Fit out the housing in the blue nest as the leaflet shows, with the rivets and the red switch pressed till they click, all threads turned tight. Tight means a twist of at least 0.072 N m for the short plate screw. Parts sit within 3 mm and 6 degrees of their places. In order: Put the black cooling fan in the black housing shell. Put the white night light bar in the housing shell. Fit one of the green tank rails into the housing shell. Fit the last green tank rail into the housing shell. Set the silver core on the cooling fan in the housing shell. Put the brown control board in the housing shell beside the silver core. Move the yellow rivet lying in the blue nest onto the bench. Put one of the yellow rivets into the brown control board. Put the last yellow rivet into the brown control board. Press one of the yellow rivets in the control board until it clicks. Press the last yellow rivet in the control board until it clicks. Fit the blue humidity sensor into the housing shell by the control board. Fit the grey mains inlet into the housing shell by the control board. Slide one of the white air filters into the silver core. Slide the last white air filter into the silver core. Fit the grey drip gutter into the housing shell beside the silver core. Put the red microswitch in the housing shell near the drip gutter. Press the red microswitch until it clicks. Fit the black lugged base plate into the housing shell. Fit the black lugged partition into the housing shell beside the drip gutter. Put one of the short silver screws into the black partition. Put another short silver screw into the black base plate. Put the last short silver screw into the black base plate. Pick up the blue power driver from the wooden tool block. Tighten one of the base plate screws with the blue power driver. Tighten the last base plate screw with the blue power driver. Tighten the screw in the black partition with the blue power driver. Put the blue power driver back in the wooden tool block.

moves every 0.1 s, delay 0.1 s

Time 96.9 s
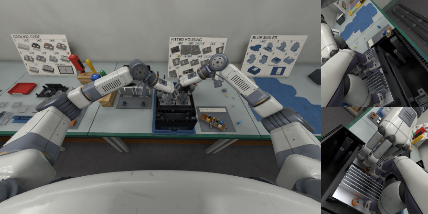C554 R530615352490599502401490502036t515520624i524571626m507571626r490543556l478542551e607588292 L508615340511599502401511501035t514479624i523428625m506428625r490457556l478458551e407585307 E500554

hold
R499498499
hold
hold
R500504499 L500504499
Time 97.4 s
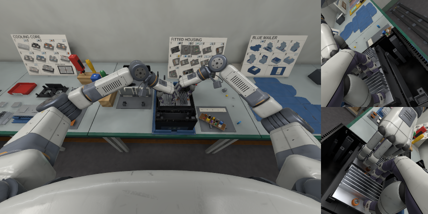C554 R530616352490599502401490502036t515520624i524571626m507571626r490543556l478542551e607589291 L508616340511599502401511501035t514479624i523428625m506428625r490457556l478458551e407585306 E500554

R500510499 L500511499
R500515498 L500515499
R500513499 L500513500
R500510499 L500511500
R500507499 L500508499
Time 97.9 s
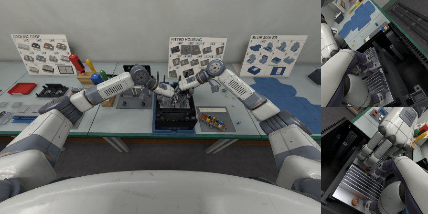C554 R530622352490599502401490502036t515520624i524571626m507571626r490543556l478542551e607591290 L508622340511599502401511501035t514479624i523428625m506428625r490457556l478458551e407588305 E500554

R500506499 L500506499
R500506499 L500505499
L500503499
hold
hold
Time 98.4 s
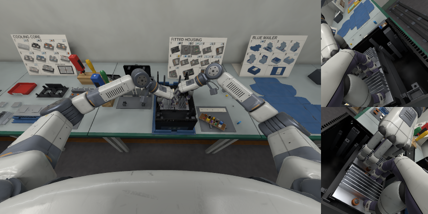C554 R530626352490599502401490502036t515520624i524571626m507571625r490543556l478542551e607593289 L508626341511599502401511501035t514479624i523428625m506428625r490457556l478458551e408590304 E500554

R499500499t501520496i499490498m499491497 L500501499t501479495i500511498m499510497
Rt500507499i500497499m500497499 Lt500493499i500504499m500504499
Rt500499500i500501500m500501500 Lt500501500i500499500m500499500
Rt500497500i500503500m500503500 Lt500503500i499497500m500497500
Rt500496500i500505500m500505500 Lt500504500i500495500m500495500
R500500499500500499500t501492500i500510500m500510500r500500503l500498504 Lt501510500i500490500m500490500r500500503l500501504
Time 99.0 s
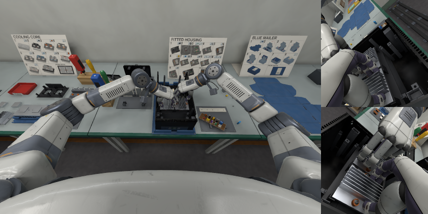C554 R530625352490599503401490502042t514517625i524573626m507573626r490543556l478542551e607593290 L508626341511599502401511501040t514481624i523426626m506425626r490457556l478458551e408590305 E500554

Ri500508500m500507500r500499504l500499503 Lt501510500i500493500m500494500r500501503l500501503
Rt500497500i500504500r500498507l501498506 Lt502509500i500497500r500502507l501502506
Rt500501500r500499504 Lt501507500r500501503l500501503
Rr499501503l500500503 Lt501505500r500500502l500500503
R500499501r500500502l500500502 L499500500r500500502l500500502
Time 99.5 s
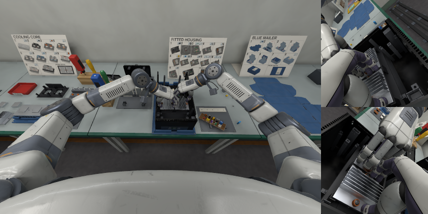C554 R530625352490600503400490502055t515511625i524581626m507581626r490541563l479539557e607593290 L509625341511599502401511501056t515490624i524419626m506418626r490459562l478460557e408590305 E500554

R500494501r500500502l500500502 L499495500t501502500r500500503
R500486500 L499487501t501500500
R500476500r500499501 L500475501t500497500r500500502l501500501
R500469500 L500468500t499496500e498482508
R500469500r500499501 L500468499r500501501
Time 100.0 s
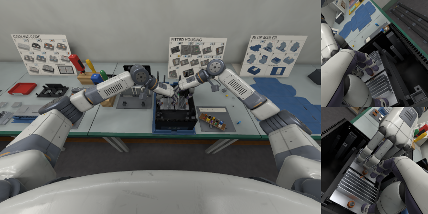C554 R530619352491600503400491502054t515512625i524581626m507581626r490541565l478539559e607591291 L508619341512599502401512501057t516490624i524419626m506418626r490459565l479461559e408588306 E500554

R500473500 L500473500r500501501
R500485500 L500484500t500499500
R500494500
hold
hold
hold
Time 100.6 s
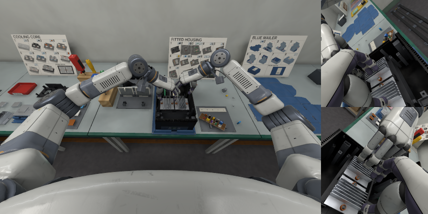C554 R530610352491600503400491502054t515512625i524581626m507581626r490540566l479539559e607587293 L508610341511599502401511501054t515488624i524419626m506418626r490460566l479461559e407582308 E500554

hold
R500501501 L500501501
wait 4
Rt500498500i499504500m499495498
Rt500490501i497512501m498478488
Rt500482500i495519500m499466469
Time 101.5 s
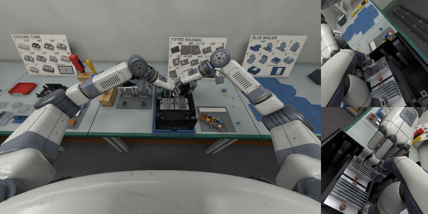C554 R530610352491600503400491502055t515511625i523584626m506577624r490540566l479539559e607587293 L508610341511599502401511501054t515488624i524419626m506418626r490460566l479461559e407582308 E500554

Rt500480498i494516498m500471460
Rt500486497i494511497m501487467
Rm501497480
Rm501499491
Rt500499500
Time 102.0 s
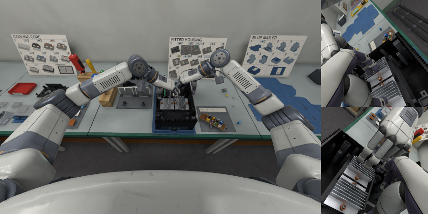C554 R530610352491600503400491502070t515489623i515604624m506544578r490540566l479539559e607587293 L508610341511599502401511501054t515488624i524419626m506418626r490460566l479461559e407582308 E500554

hold
hold
R509500497500495501500t500511502i500495502 L489498498
R519500494500490502500t500517502i500489502 L476495495500500501500
R530500490500486502500i500489501 L462492492500499502500
